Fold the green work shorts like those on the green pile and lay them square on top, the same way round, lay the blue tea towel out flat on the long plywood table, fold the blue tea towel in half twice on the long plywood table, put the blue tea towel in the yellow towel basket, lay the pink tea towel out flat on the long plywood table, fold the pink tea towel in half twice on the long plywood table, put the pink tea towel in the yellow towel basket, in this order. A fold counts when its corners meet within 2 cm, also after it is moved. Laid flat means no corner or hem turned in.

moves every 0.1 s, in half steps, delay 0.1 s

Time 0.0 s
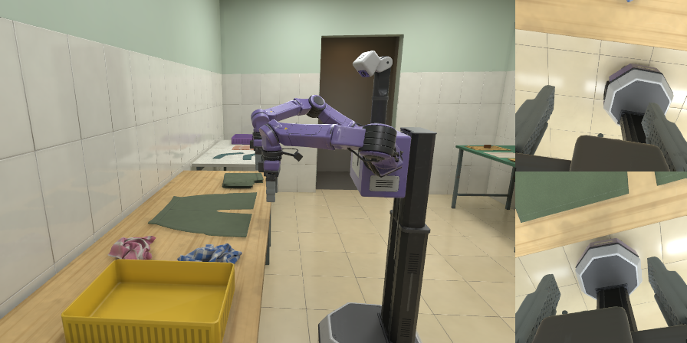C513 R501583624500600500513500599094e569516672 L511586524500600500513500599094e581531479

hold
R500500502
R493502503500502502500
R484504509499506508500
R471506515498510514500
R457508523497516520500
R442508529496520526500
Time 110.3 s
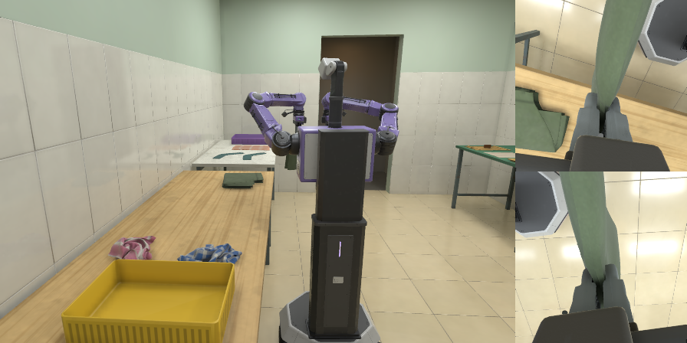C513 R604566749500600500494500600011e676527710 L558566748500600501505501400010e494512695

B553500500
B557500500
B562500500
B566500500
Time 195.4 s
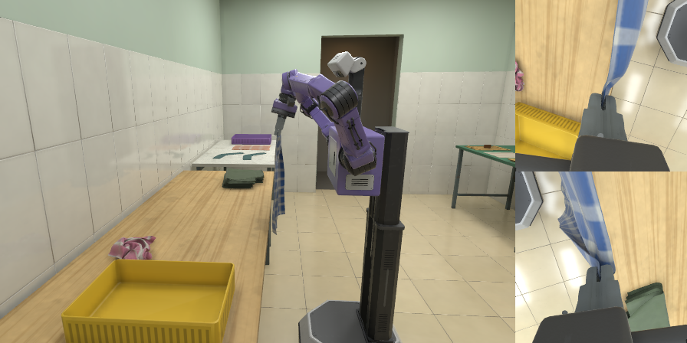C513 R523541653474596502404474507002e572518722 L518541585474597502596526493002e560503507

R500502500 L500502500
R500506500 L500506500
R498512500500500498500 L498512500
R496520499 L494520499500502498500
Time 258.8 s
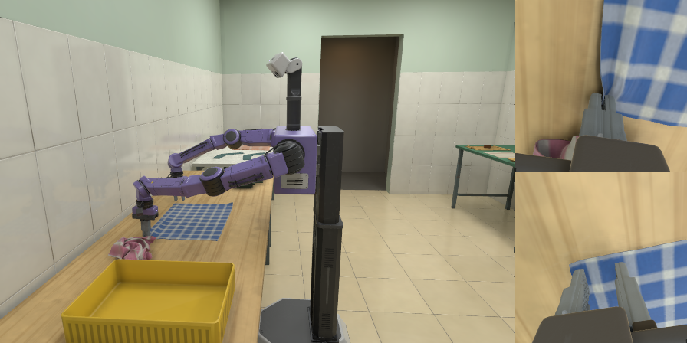C513 R390644686505600499600495491030e466559687 L378647579495600500599505491002e457579549

L523502498 B510500500
L525502498 B510500500
L523502498 B509500500
L516502499
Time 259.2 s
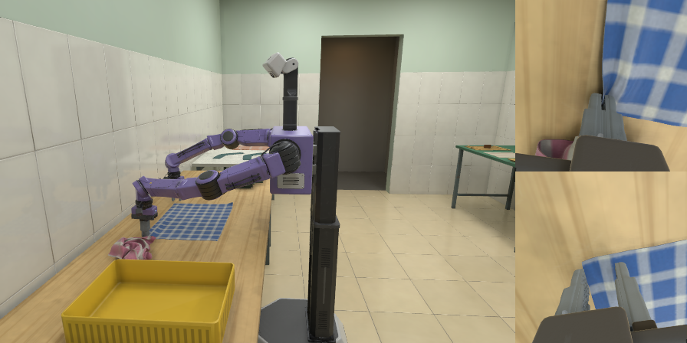C513 R385644686505600499599495491030e461559687 L377648579495600500599505491002e454581542

hold
hold
hold
hold
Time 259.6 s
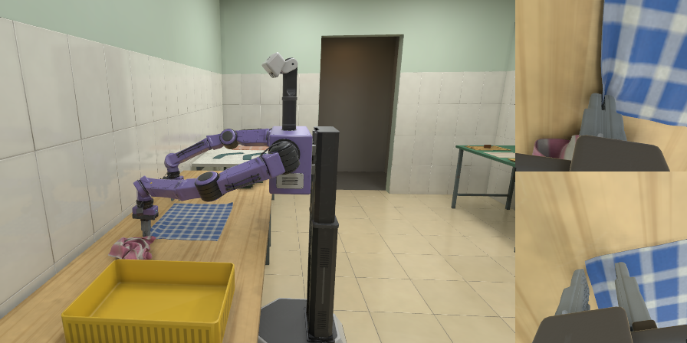C513 R385644686505600499600495491030e461559687 L378647579495600500599505491002e454581540

L498502500
R498502500
R496506499
R492510499
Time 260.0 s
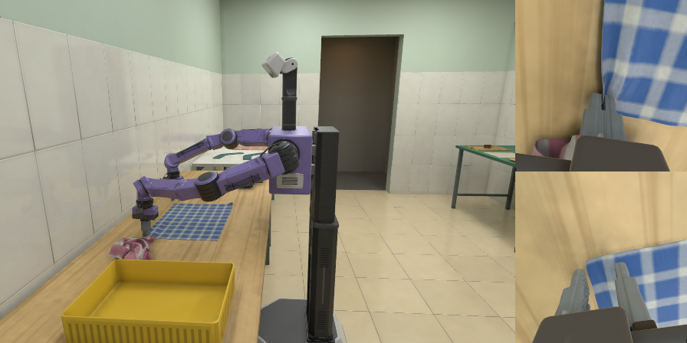C513 R385644686505600499599495491030e461559687 L378647579495600500599505491002e454581540

R490514500
R490514500
R492514501
R496514499
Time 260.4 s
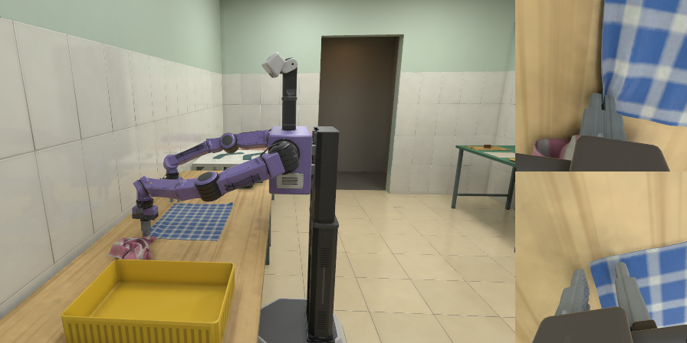C513 R383646686505600499599495491030e461565684 L378647579495600500599505491002e454581540

R498512500
R500514500
R498514500
R500514500
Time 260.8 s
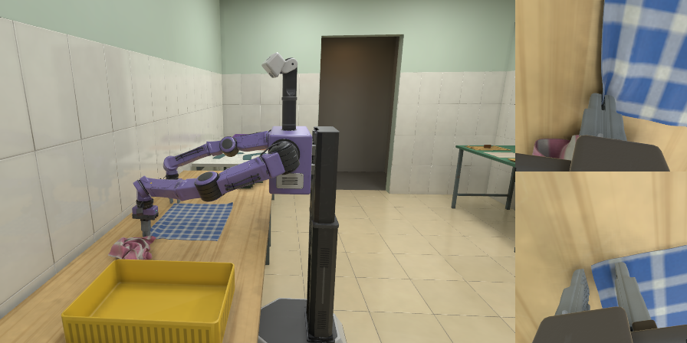C513 R383648686505600499599495491030e461569682 L378647579495600500599505491002e454581540

R498514500
R500514500
Re507528483
R500500500e502496502 L500500500
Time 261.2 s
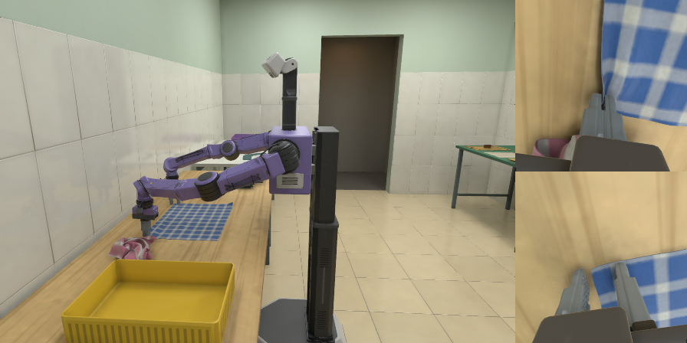C513 R383649686504600500600496491030e461573680 L378647579495600500599505491002e454581540

hold
hold
hold
hold
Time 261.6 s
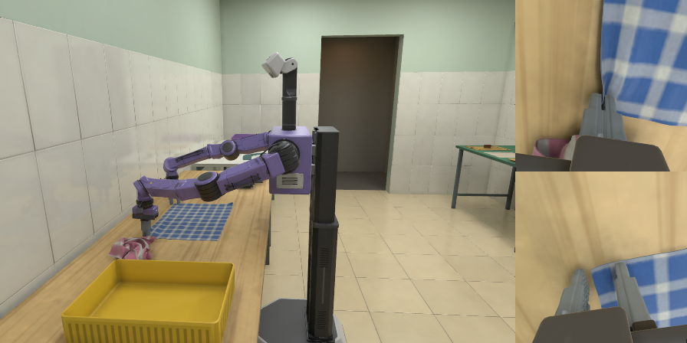C513 R383649686505600499600495491030e461573680 L378647579495600500599505491002e454581540

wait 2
R500502500
R500504500
hold
R500504500500500500496
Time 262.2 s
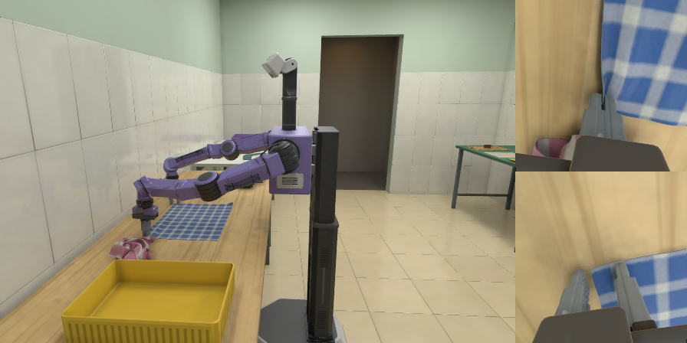C513 R383649686504600500599496491030e462573680 L378647579495600500599505491002e454581540

R502504498
R504504499500500500496
hold
R506506499500500500495
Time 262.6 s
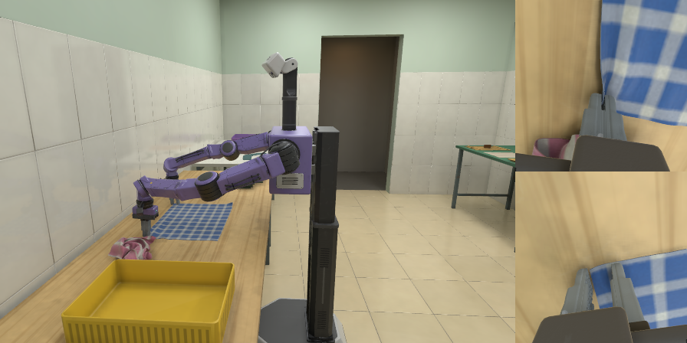C513 R383649686505600500599495491023e461572681 L378647579495600500599505491002e454581540

R506504499
R508504499500500500495
hold
R508506501500500500495
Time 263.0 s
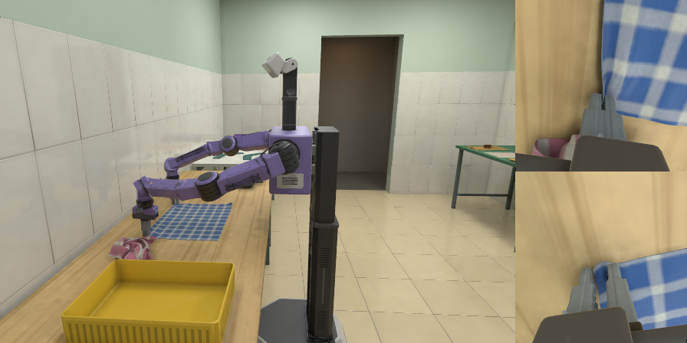C513 R384649686504600500600496491015e461566684 L378647579495600500599505491002e454581540

R508504499
R508504499500500500497
hold
R504506501
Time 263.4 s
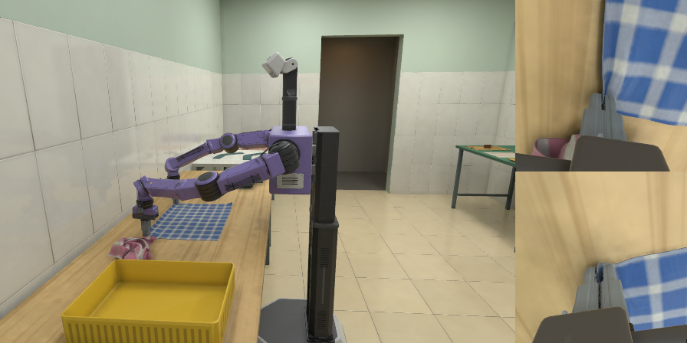C513 R385649686504600500600496491006e461564685 L378647579495600500599505491002e454581540

hold
R500500500
hold
hold
hold
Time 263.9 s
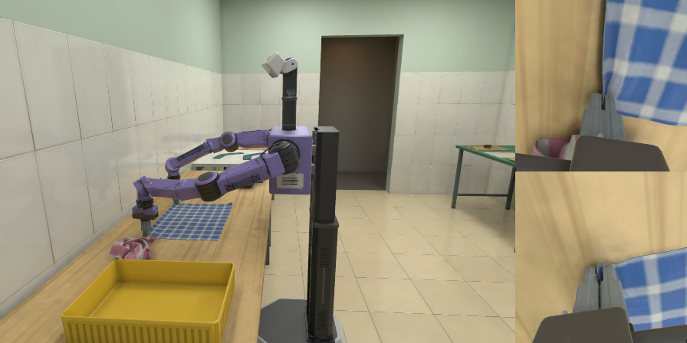C513 R385649686504600500600496491006e461563686 L378647579495600500599505491002e454581540

hold
R498500500500500500495
hold
hold
R500498500 L500500500
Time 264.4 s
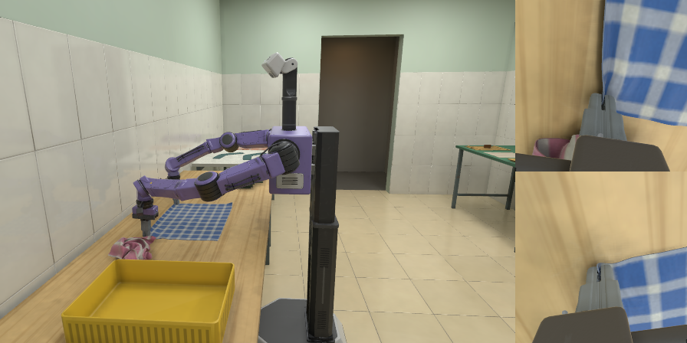C513 R385649686504600500600496491002e461563686 L378647579495600500599505491002e454581540

hold
R502494500 L502496500
R504490501 L504492501
R508484499 L508488499500500498500
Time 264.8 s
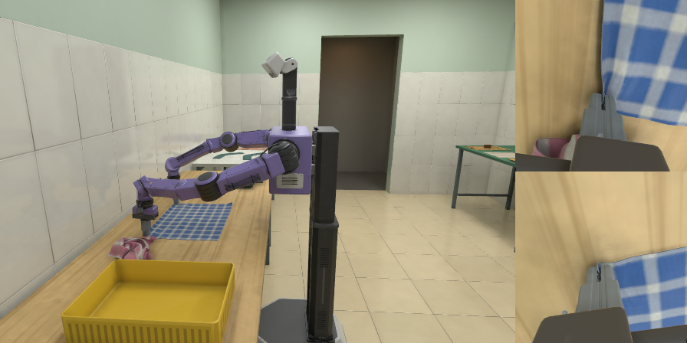C513 R385648686504600500600496491002e461562686 L378647579495600500599505491002e454581540

R514478498 L514480500
R521468497 L520474499501500496500
R527460497 L527466498499500496500
R535452496 L533458498499500494500
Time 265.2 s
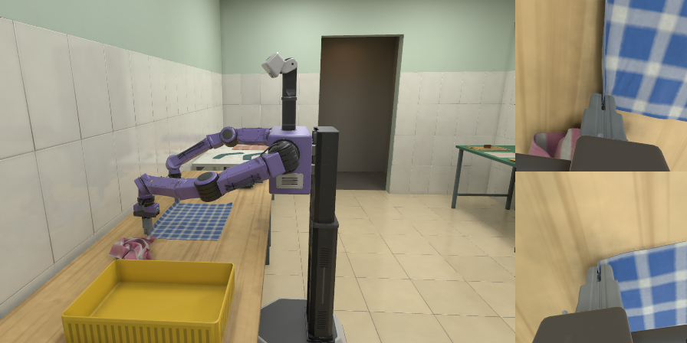C513 R387645686504600500600496491002e461556688 L380644579496600500599504491002e454580538

R541446495500500500500 L541450499
R548440494500500502500 L547444498499500494500e507488457
R556434493 L555438497e513488447
R562428494500500502500 L562432496
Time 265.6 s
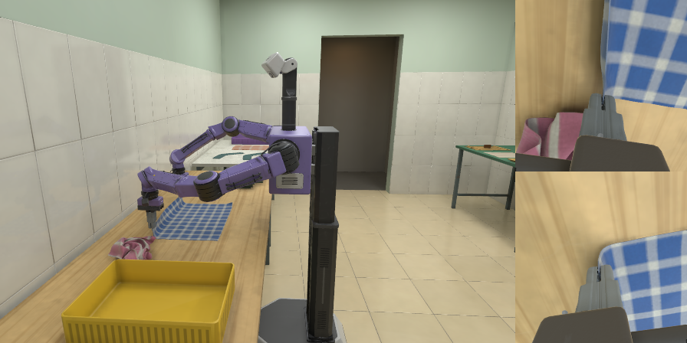C513 R393637685503600500600497491002e464543693 L386636579499600500600501491002e455578531

R570424494499500504500 L568426493
R576424495e561400533 L574424492
R580430493499500504500e564408531 L578430493500500500500
R582440494501500504500e564418527 L580440493
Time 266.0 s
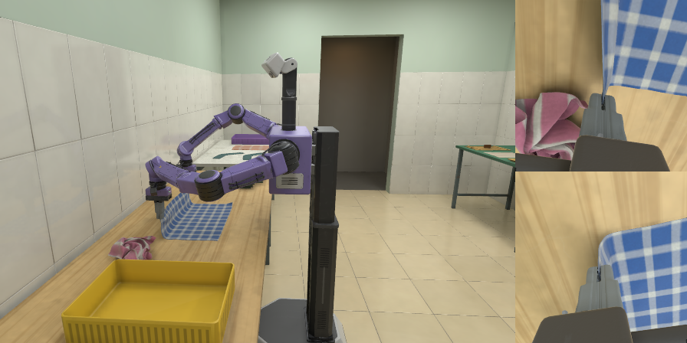C513 R404625684500600500600500491002e471526697 L396625578499600500600501491002e458575522

R580452493501500506500 L580452493502500502500
R580462493501500506500 L578462493501500504500e530484444
R578472493501500506500 L578472493501500506500e531490449
R574480492501500506500 L576480495501500506500e530494454
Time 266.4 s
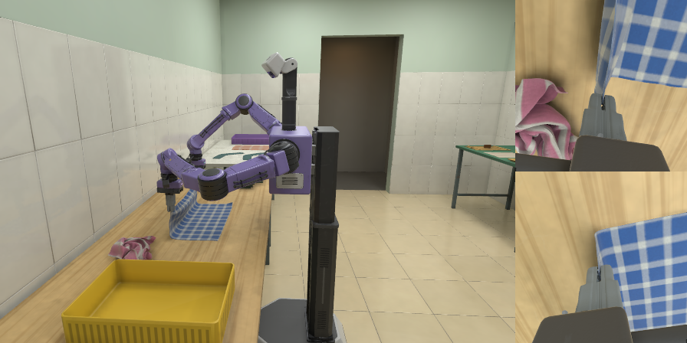C513 R416618683497600500600503491002e481514701 L409618577497600500600503491002e462571512

R570492494501500506500 L572494494e529496458
R566504495499500506500 L568506495499500504500e529500462
R564518495499500506500 L564518495e528506466
R562526494 L560526496502500502500
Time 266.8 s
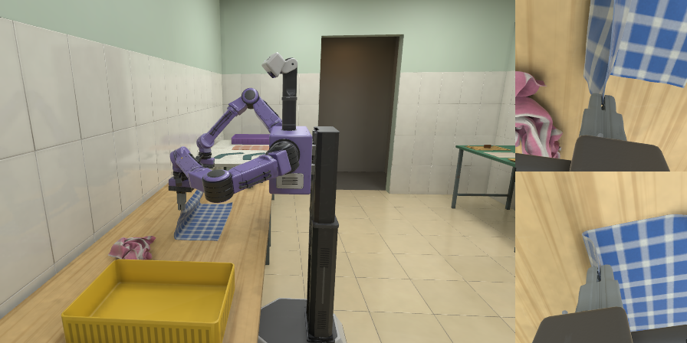C513 R428617682493600500599507491002e491506703 L421617576493600500599507491002e467571504

R560534494501500506500 L558532496501500504500
R558536496 L558538494
R558540496501500504500 L558540494
R558542496501500504500 L558542496
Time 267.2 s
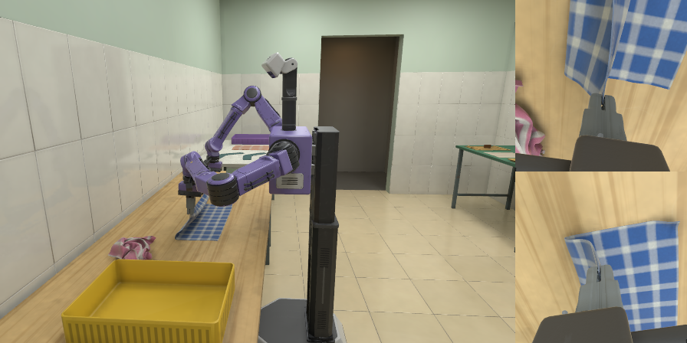C513 R436622681490600501599510491002e492504701 L429622575492600501599508491002e471572501

R558546496 L556548495e528520480
R556550495499500504500e484496463 L556550495
R555554497e475500455 L554554495
R553556497499500504500e467506442 L552556495
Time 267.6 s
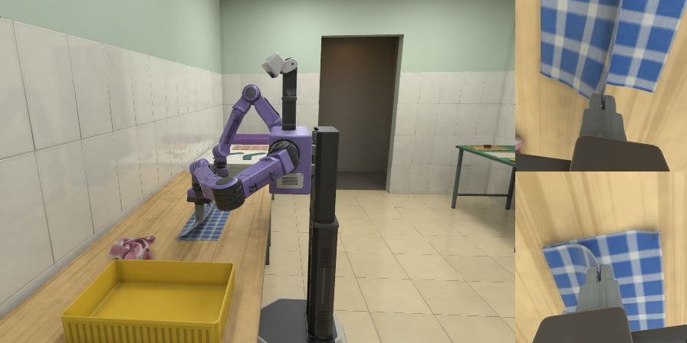C513 R445629680488599501599512491002e491502695 L437629575492600501599509491002e475574497

R547554498e463508431 L545554496
R541550497e462512425 L541550497
R533542498500500502500e465516429 L533544496
R527536498e470516438 L527536497
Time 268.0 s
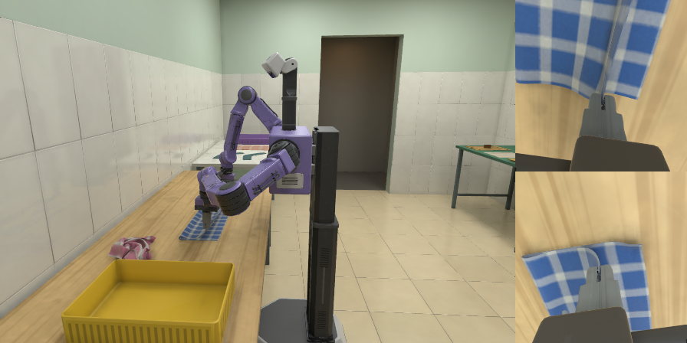C513 R453638680487599501599513491002e485504683 L445638574492600501599508491002e479578495

R518526499502500502500e478514452 L521526497
R512518500e484512465 L514518500
Re492508478 L508510499
hold
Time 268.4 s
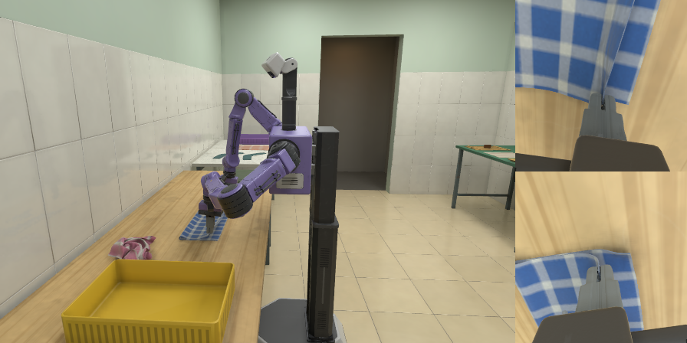C513 R455642680486599501599514491002e482505678 L448641574492600501599508491002e481579495

R502502500
hold
hold
hold
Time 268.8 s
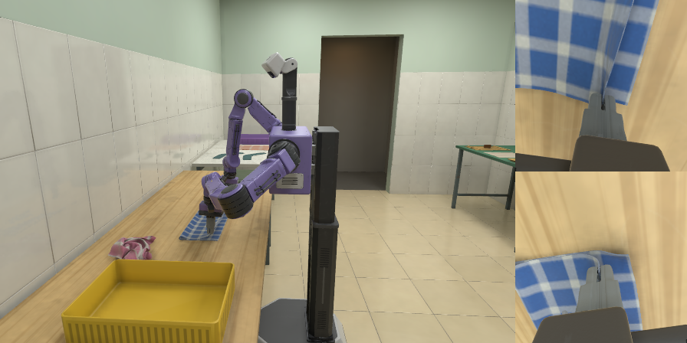C513 R456642680486599501599514491002e481506676 L448642574492600501599508491002e481579494

R502504500 L504506501
R504510501498500498500 L506512499
R508518501 L513520498
R512524500499500496500 L514524498500498498500
R512524500 L514524498
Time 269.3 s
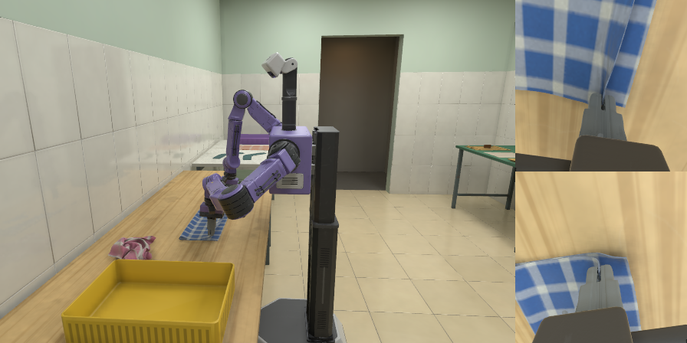C513 R456644680487599501599513491002e480507677 L449644573492600501599508491002e481580494

R510520500499500496510 L514522498498498498510
R510514500499500496506 L513514498498500498506
R512508500499500494500 L514508498499500496507
R514504498499500494507 L514502498
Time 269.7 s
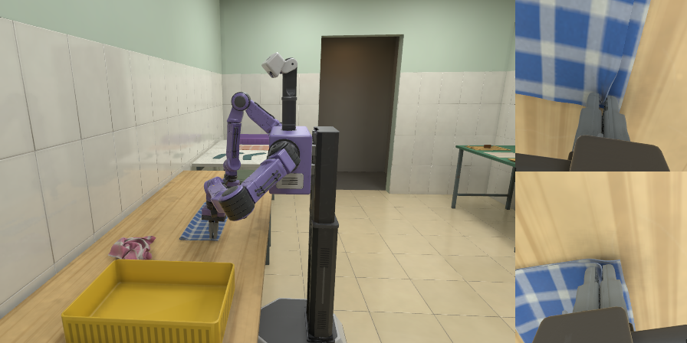C513 R458647680490599500599510491006e478509677 L451647573493600500599507492008e482581494

R514502498501500494514 L514502498501500496506
R514500498499500494500 L514500498501500496500
R514500498499500494507 L514502498499500496507
R514500498499500494500 L514500498499500494500
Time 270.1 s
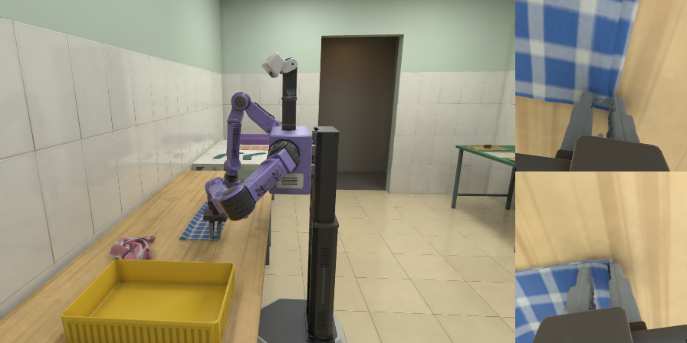C513 R460647679493600500599507491027e478510678 L453647573495600501600505491027e482581494

R514500498499500494500 L514498500
R516490499 L516488499
R516478499 L516478499
R513466498 L513468498
